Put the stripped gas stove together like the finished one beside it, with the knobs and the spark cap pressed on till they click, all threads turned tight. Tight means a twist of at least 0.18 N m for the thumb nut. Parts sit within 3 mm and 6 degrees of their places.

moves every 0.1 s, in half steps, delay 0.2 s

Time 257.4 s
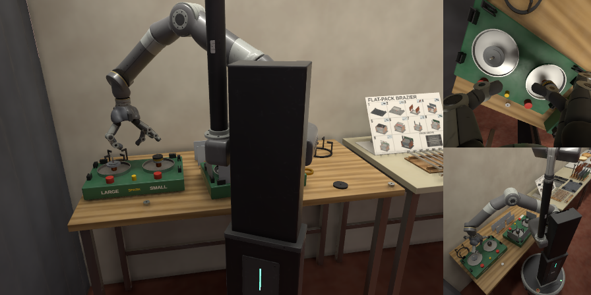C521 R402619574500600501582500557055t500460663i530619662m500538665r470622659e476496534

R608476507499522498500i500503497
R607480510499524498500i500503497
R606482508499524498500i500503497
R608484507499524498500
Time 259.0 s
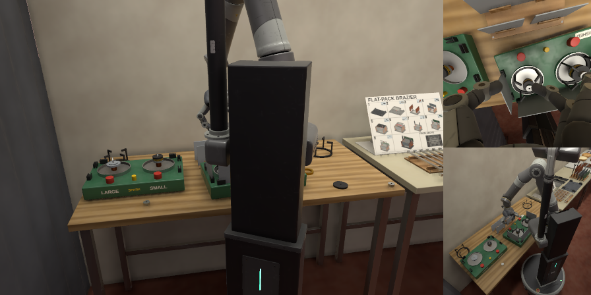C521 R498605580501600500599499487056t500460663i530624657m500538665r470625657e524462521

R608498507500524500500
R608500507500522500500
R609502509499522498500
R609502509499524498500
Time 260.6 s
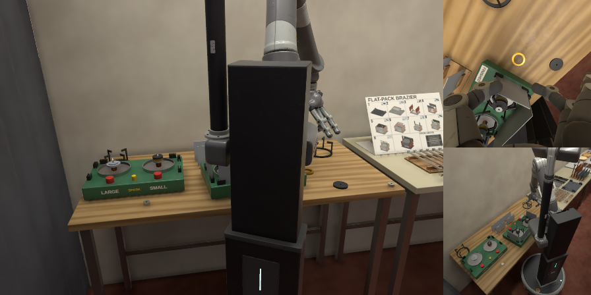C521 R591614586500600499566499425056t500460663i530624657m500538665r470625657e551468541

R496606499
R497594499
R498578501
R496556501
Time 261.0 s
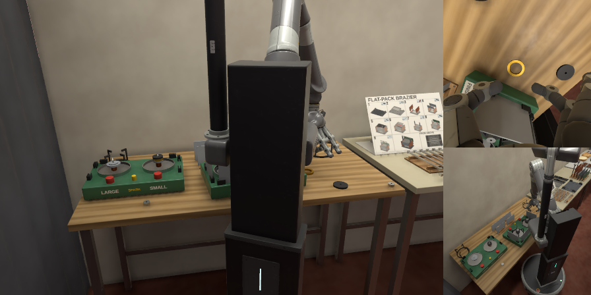C521 R594637586500600499564499423056t500460663i530624657m500538665r470625657e559480557

R496538499
R497518499
hold
hold
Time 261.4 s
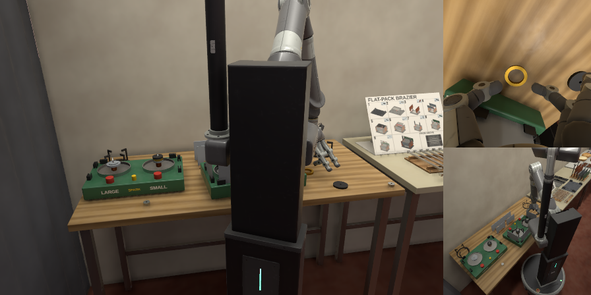C521 R593651586500600499564499423056t500460663i530624657m500538665r470625657e566489564

hold
R500500500
Rt500499502m500501502
hold
R500506500
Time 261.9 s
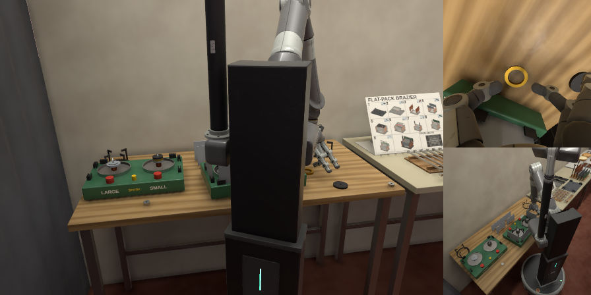C521 R593651586501600500564499423056t500459664i530624657m500539666r470625657e566490564

R500516500
R500522500
R500524500
R500524500
R500526500
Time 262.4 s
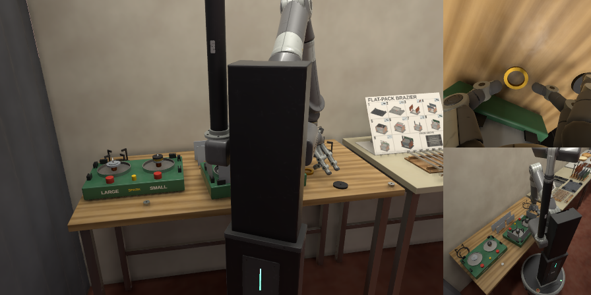C521 R593655586501600500564499424058t500459665i530624657m500539667r470625657e568493566

R500522500
R500518500
R500512500
hold
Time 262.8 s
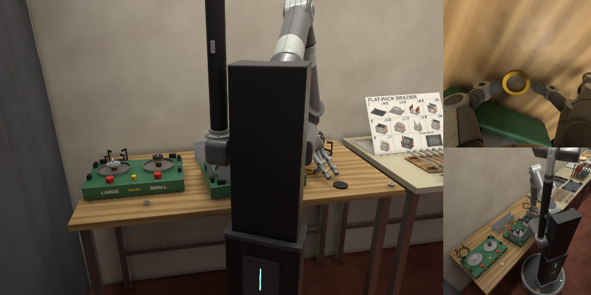C521 R593660586501600500564499424058t500459665i530624657m500539667r470625657e571496568

hold
R502504499497500499500t500505495m500495493
Rt500506493
Rm500495494
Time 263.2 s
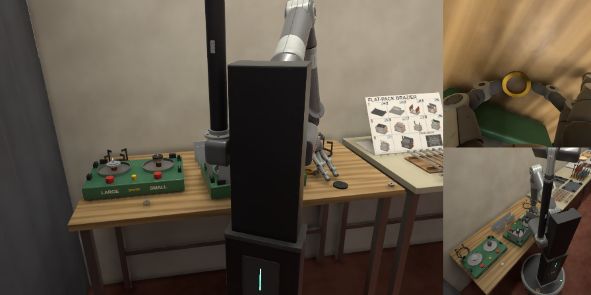C521 R593661587500600500564500424057t500459665i530624657m500539667r470625657e572497568

Rt500501499m500500501
Rt500499504i500498502m500496501r500498502
Rt500499504i500495505m500496500r500496503
Rt500501502i500493506m500495498r500496504
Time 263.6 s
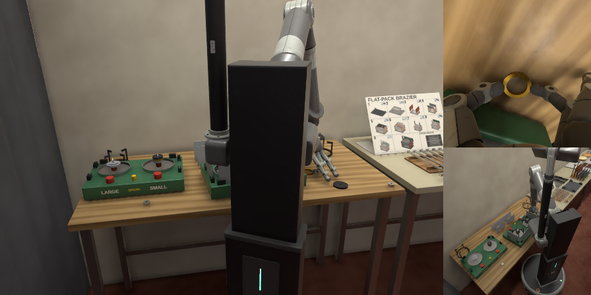C521 R593661587501600499564499424047t500464659i530624657m500534661r470625657e571497569

Rt500502500i500495504m500496497r500496503
R500500500t500503498m500496497r500494504
Ri500497502r500495503
R500498500i500497502r500496503
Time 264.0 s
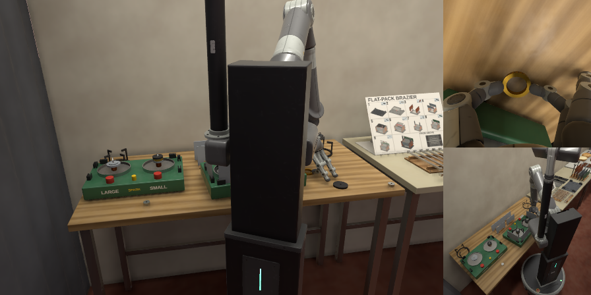C521 R593661586501600499564499423048t500463662i530618662m500533661r470621660e571497569

R500496500t500504497m500495498
R499496498
R500494500t500504497i500498502m500494498r500498502
R500490500t500505497i500497502m500493498r500497502
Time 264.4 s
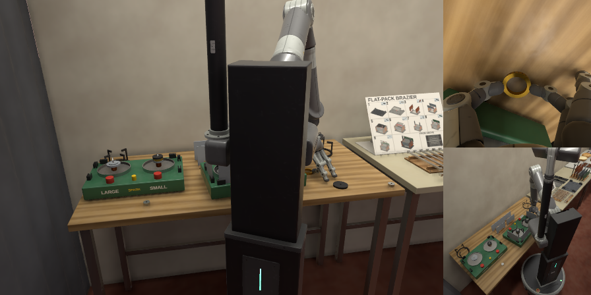C521 R593661586501600499564499423047t500463660i530615664m500533660r470615664e570497569

R500486500i500495503m500492498r500496503
R500476500r500495503
R500464500t500506498i500496503m500490497r500495503
R500444500t500506497i500496503m500489496r500495503e477458470
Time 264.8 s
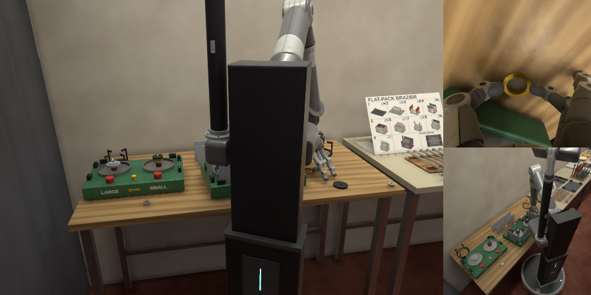C521 R593659586501600499564499424047t500464659i530612667m500533661r470612666e569495568

R500418500e464442455
R500398500t500507497i500496502m500488496r500496503
R497394499t500508496i500496502m500487495r500495503
R496394499500498500500i500496502m500486495r500495503
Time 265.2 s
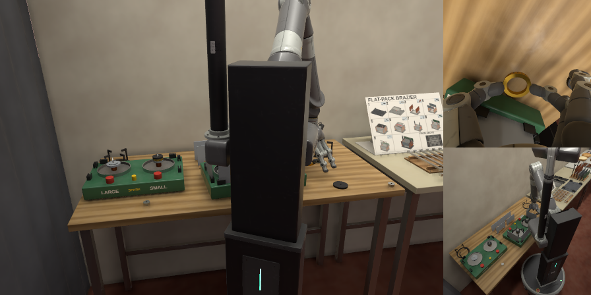C521 R594643586501600499564499424046t500464659i530607670m500533661r470607670e561482558

R492396501498496501500t500509496i500495502m500485494
R468414498498496501500i500495503m500484494r500496502
R430446494498494501500t500510496i500495503r500496502
R403470493498492501500i500496502m500483494r500496502
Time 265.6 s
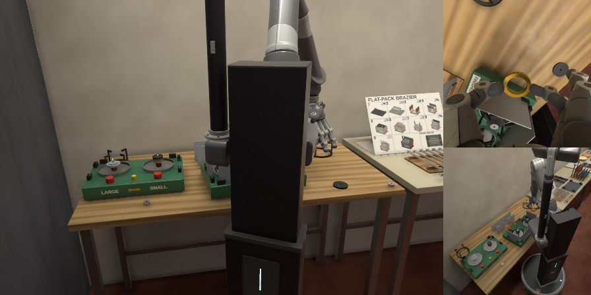C521 R592623586501600500565499424046t500464659i530603672m500533661r470602673e553472546

R394480494498492501500i500496502r500496502
R394486492500492500500
R394490492500490500500i500498501m500483493r500497501
R392492493498492501500
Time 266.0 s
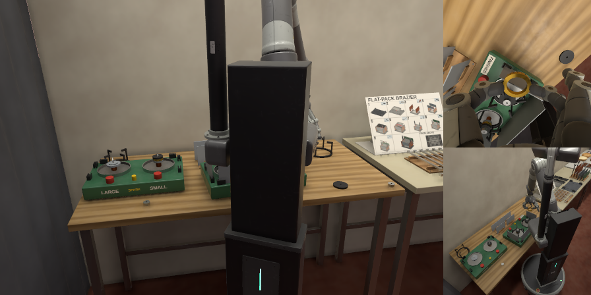C521 R571613585501600499570499428046t500464659i530597675m500533661r470598675e540464533

R392492495498492501500
R394494492501492502500
R396494491501492502500
R394494492501492502500
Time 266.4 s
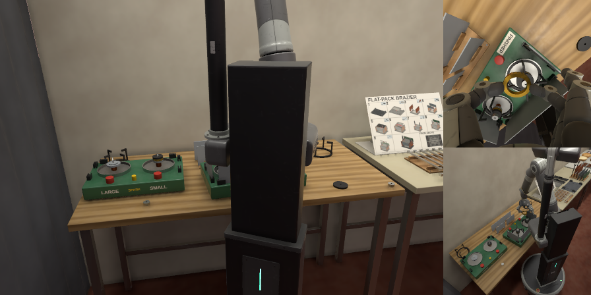C521 R550612584502600499574498432046t500464659i530596676m500533661r470595676e534463528

R392496493499492503500
R394498492498492501500
R394498492500490500500
R394498492501492502500
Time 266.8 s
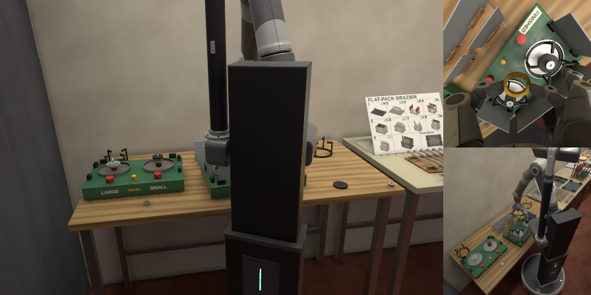C521 R526611582501600499578499437046t500464659i530595676m500533661r470595676e528462524

R394498492501492502500
R394500492501492502500
R394500492499492503500
R394500492499492503500
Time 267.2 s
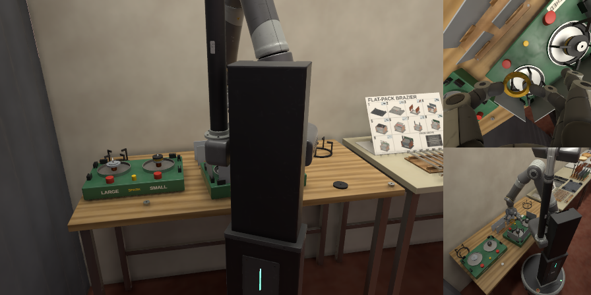C521 R502611580502600500581498442046t500464659i530595676m500533661r470595676e519464523

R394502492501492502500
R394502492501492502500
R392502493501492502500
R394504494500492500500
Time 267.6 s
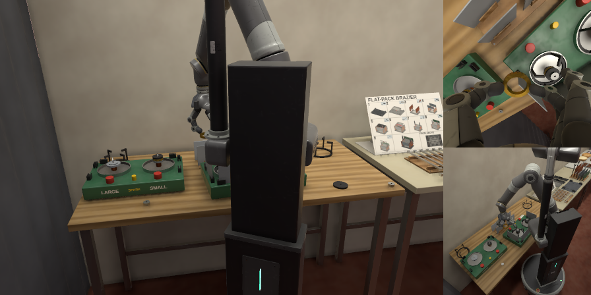C521 R479611579502600499585498447046t500464659i530595676m500533661r470595676e509467523

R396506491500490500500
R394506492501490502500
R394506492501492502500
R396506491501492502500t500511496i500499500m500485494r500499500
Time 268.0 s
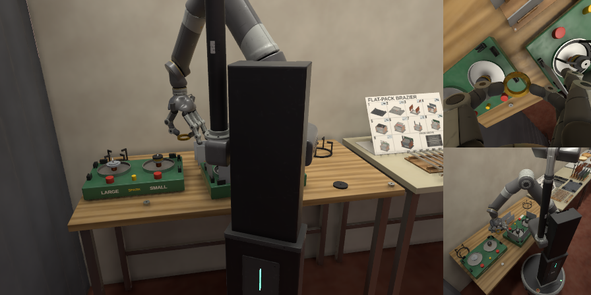C521 R455612577502600499588498453046t500464659i530595676m500533661r470595676e498473524

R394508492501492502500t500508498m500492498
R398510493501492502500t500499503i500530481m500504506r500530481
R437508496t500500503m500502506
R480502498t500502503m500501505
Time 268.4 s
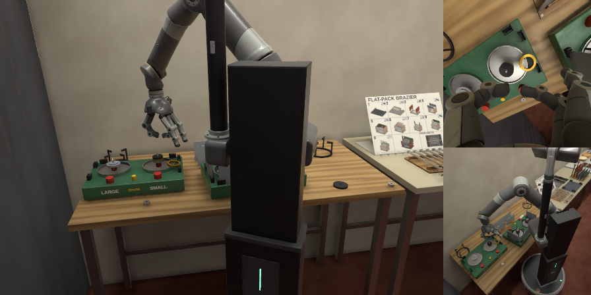C521 R431614576502600500591498458016t500475654i530594676m500514654r470594676e486482524

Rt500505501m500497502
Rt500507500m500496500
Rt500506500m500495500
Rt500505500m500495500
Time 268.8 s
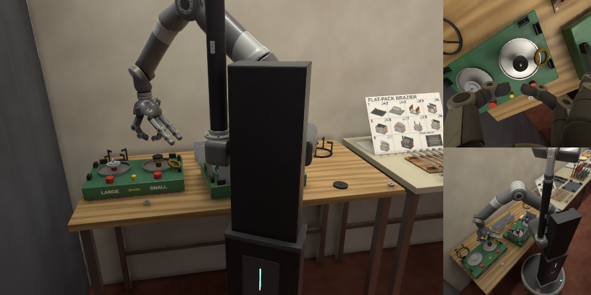C521 R423614575502600500592498460016t500477658i530624658m500516660r470624658e481485524

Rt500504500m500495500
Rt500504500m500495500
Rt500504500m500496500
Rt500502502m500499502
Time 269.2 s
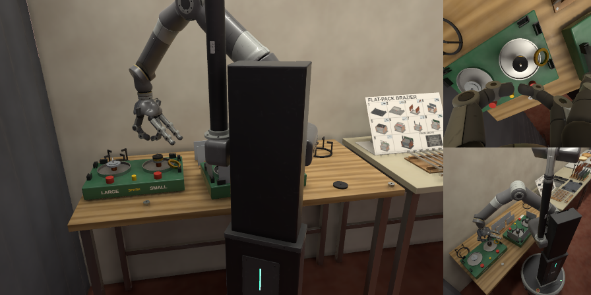C521 R423614575501600500592499460005t500483658i530624657m500511660r470624657e482485524

Rt500490511m500513511
Rt500462522m500541522
Rt500438519m500563518
Rt500435508m500560508
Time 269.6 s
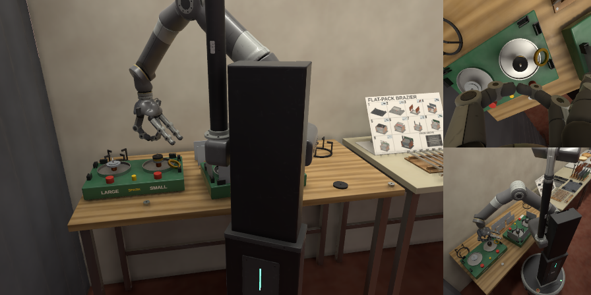C521 R423614575501600500592499460003t500484661i530624657m500510663r470624657e482485524

Rm500548497
Rm500526495
hold
Rt500495499
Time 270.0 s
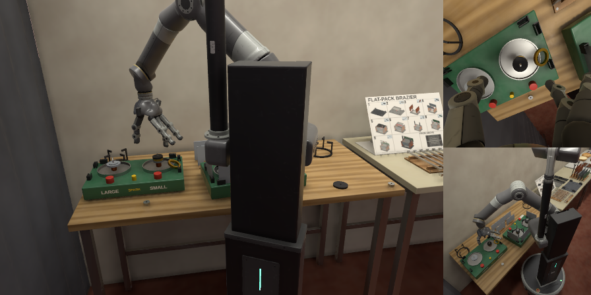C521 R423614575501600500592499460135t500419680i530624657m500578681r470624657e482485524

R502498499502496499500t500504500m500496500
R508490499504482499500t500508499m500488500
R516484499508466497500t500509499m500488500
R534484499514450497500t500508498m500489499
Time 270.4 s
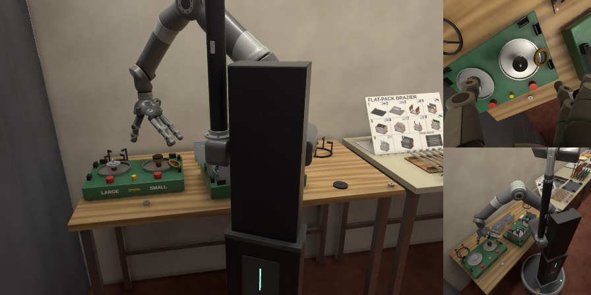C521 R423614575501600500592499461153t500411677i530624657m500589678r470624657e482485524

R546492499516438499500t500507499m500489500
R552498497517436500500t500507499m500489500
R554506498517436500500t500506500m500488500
R551514500516436503500t500507500m500488500
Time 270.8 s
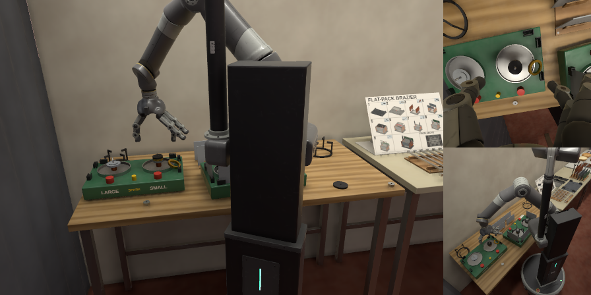C521 R429612575501600510600499496128t500423676i530624657m500573678r470624657e487479521

R549520500515436506500t500507500m500488500
R547526501515438507500t500508500m500488500
R542530500514438510500t500509500m500488500
R534532501510446511500t500509500m500489500
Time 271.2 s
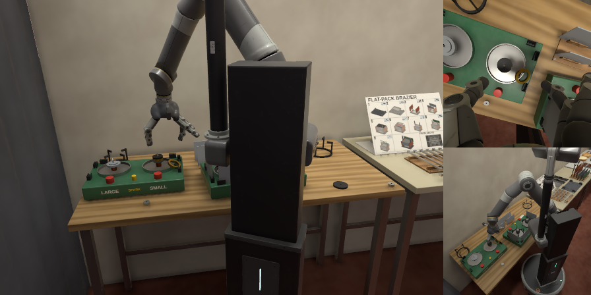C521 R440615575491597520589499545106t500430676i530625657m500559678r470624657e497472521

R528530503508452510500t500509500m500495500
R522530503507456508500t500509500m500496500
R515532501506458511500t500510500
R511532501504458511500t500510500
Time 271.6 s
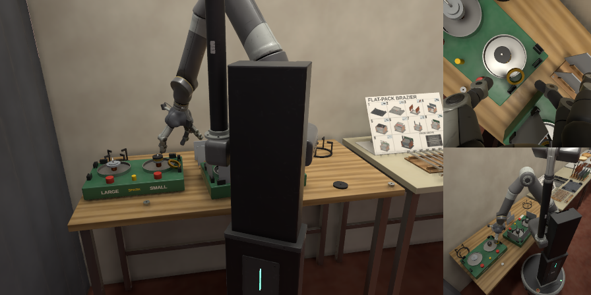C521 R448621576474594521562499578085t500439676i530625657m500547678r470625657e506471530

R511532502503460509500t500504500m500498500
R508532504501460510500t500508499i500497502m500483497r500498501
R504528501501466510500t500504500i500500499m500500499r500500499e551538574
R503514503500482506500i500501499m500503500r500501499e528522539
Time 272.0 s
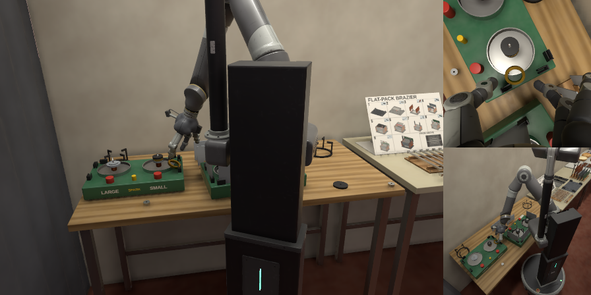C521 R450628576462591515534498594073t500449676i530625657m500545678r470625657e515476545

R500504500499496503500t500501500e511508513
hold
hold
R494514500
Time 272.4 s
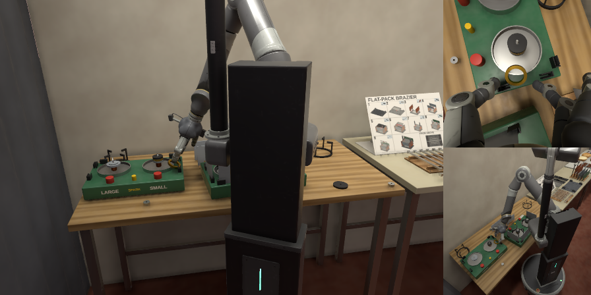C521 R451632576456589509518499598068t500452676i530625656m500544678r470625656e522481555

R487528500499500498500
R485532501
R486526503
R490520501
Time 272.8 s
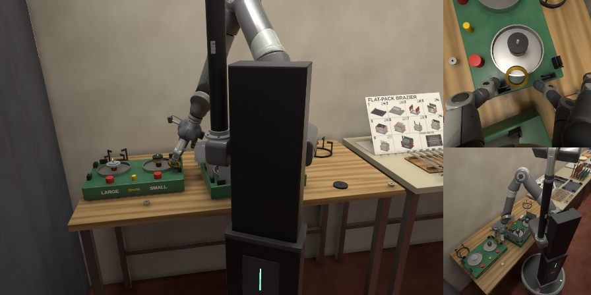C521 R449636576456590508518499598069t500453676i530625657m500544678r470625657e517484557

R494516500
R494510500
R496506501
R500504500
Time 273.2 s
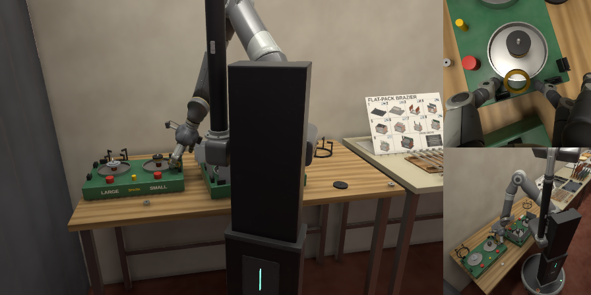C521 R447640576456590508518500598069t500453676i530625657m500544678r470625657e513487558

hold
R500500500
hold
Rt500504500m500496500
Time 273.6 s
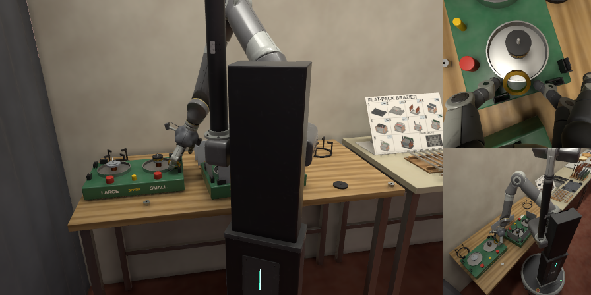C521 R446641576456590509518499598069t500453676i530625657m500544678r470625657e512488558

Rt500505500m500495500
Rt500505500
Rt500505500m500495500
Rt500505500m500495500
Rt500505500
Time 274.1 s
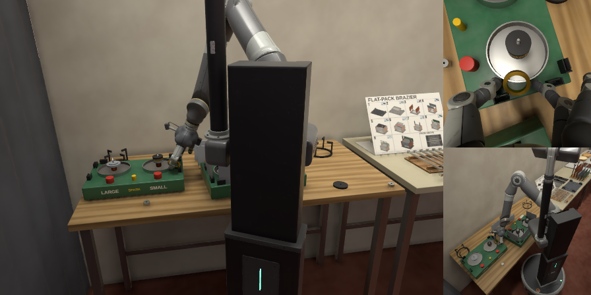C521 R446641576456590509518499598060t500457676i530625657m500540678r470625657e512488558

Rt500505500m500500501
Rt500504499i500498502m500493499r500498502
Rt500509498i500493506m500484496r500494505
Rt500513497i500493506m500477494r500493506
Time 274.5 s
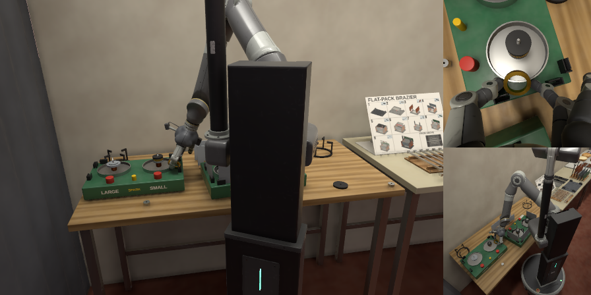C521 R446641576456590509518499598055t500460676i530625657m500539678r470625657e512488558

Ri500492506r500493506
R502496499t500515497i500492506m500478495r500492506
R504492499i500492506r500492506
R508486497i500492505r500492506
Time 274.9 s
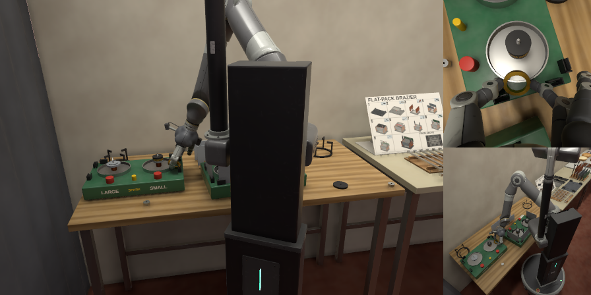C521 R446641576456590509518499598052t500461676i530617663m500536678r470618663e512488558

R512480498i500492505m500478494r500492505
R516470497i500492505r500493505
R516464497499502498500t500513497i500492505r500496502
R506458498498504494500i500492505r500496502
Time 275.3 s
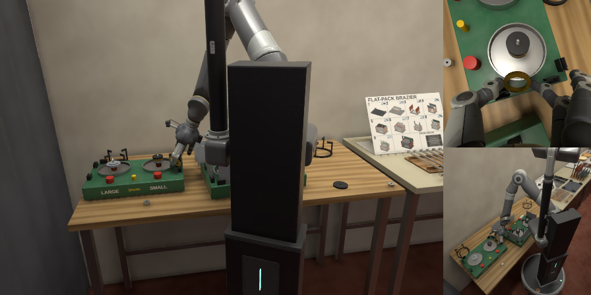C521 R448638576456590509518499598051t500462676i530607670m500536678r470608670e514486557

R485452499498504488500i500493503r500501499
R453444499497504484500
R422438495497506484500
R403448493497506484500i500497501
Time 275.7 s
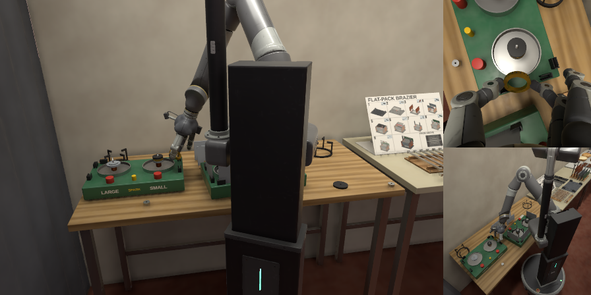C521 R445626576464593509522499598051t500462676i530597675m500536678r470602674e520479551

R394462494497506484500e439516489
R391476495497506484500e428530499
R391484495497506484500e420542500
R388492494497506484500e415552499
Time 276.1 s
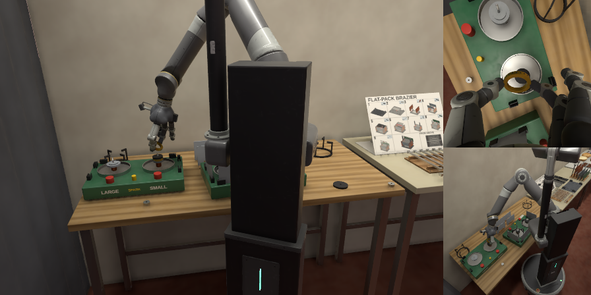C521 R426618575474596508526499597051t500462676i530595676m500536678r470603673e512480548

R390498493497506486500e412562496
R392506495497506486500e409572493
R398512497497506486500e408582491
R406524496498506488500e413590487
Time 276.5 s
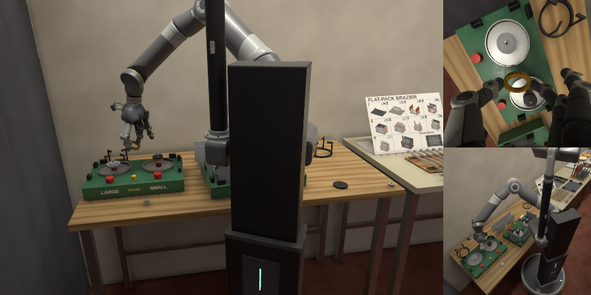C521 R402617574486599506530499595051t500462676i530595676m500536678r470603673e493491549

R419536498499504490500
R440544497499504490500
R468548500499504492500
R490544501501504496500
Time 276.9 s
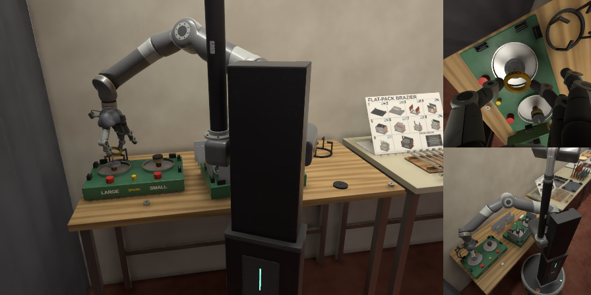C521 R381625573499600503534498594051t500462676i530595676m500536678r470603673e470517545

R501532502500502500500
R503518501
R501506502
hold
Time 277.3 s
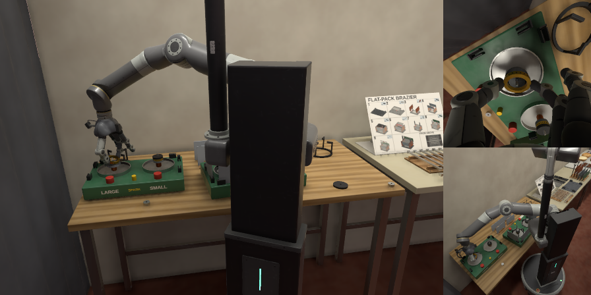C521 R380632573501600502535497593051t500462676i530594676m500536678r470603673e466524544

hold
R500498500499486496500
R500496500498472494500
R498496501497466492500
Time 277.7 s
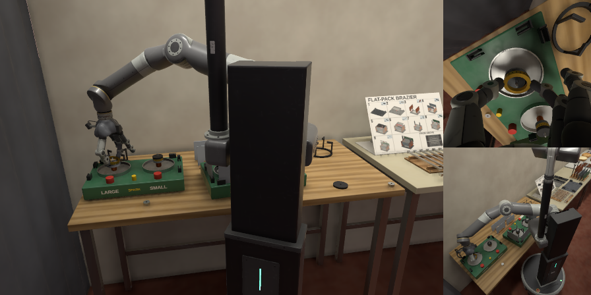C521 R380632573502600502531498595051t500462676i530594676m500536678r470603673e466525545

R500496500497466492500
R499498498499466492500
R499498498499466492500
R499498498499466492500
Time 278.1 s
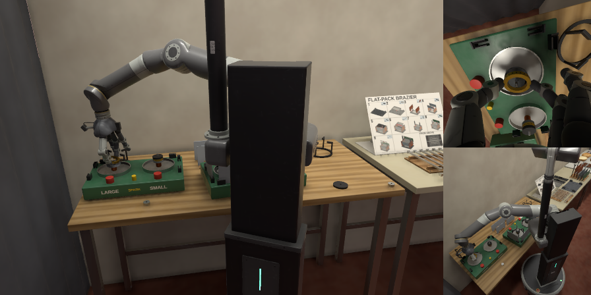C521 R380632573507600502506498600051t500462676i530595676m500536678r470603673e464529543

R500500500500466494500
R500500500502466493500
R500498500502468493500
R499500496501468491500
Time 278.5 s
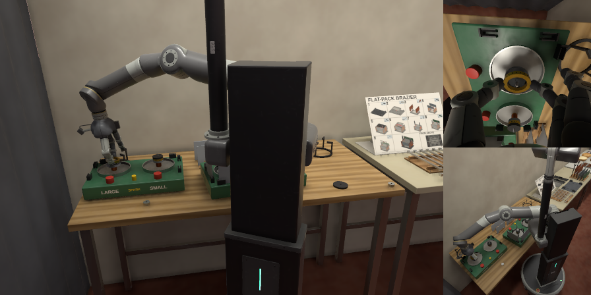C521 R380632573511599504482498598051t500462676i530594676m500536678r470603673e462532542

R499500498504466492500
R499500498504466492500
R501498497504466492500
R501502497504466492500
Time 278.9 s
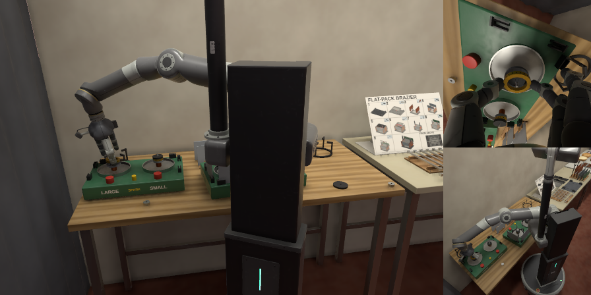C521 R380632573515598509457498590051t500462676i530594676m500536678r470603673e460535539

R499502498504470494500
R499502498501482497500
hold
hold
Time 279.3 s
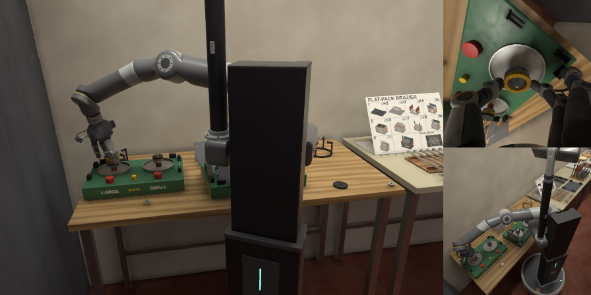C521 R380633572517597515437499578051t500462676i530594676m500536678r470603673e458535536

hold
R501502497507500496500
R499504496510500492500
R499506496506500494500
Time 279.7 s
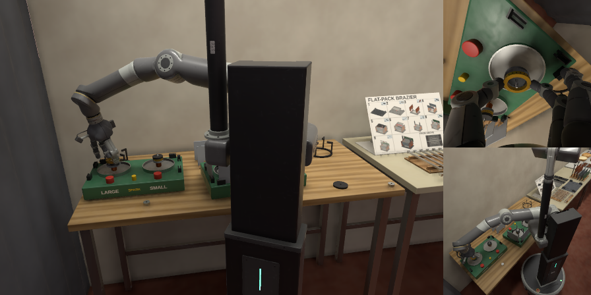C521 R380633573518597516437499577051t500462676i530594676m500536678r470603673e458535536

R500508500
R503506501
R502506499
hold
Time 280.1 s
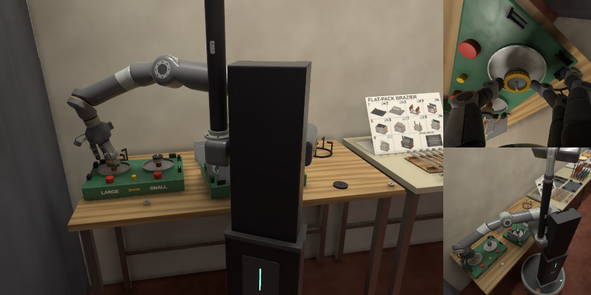C521 R380634572521596520436498577051t500462676i530594676m500536678r470603673e456539533

hold
hold
Rt500510498m500483496r500504498
Rt500503499m500494499r500501499
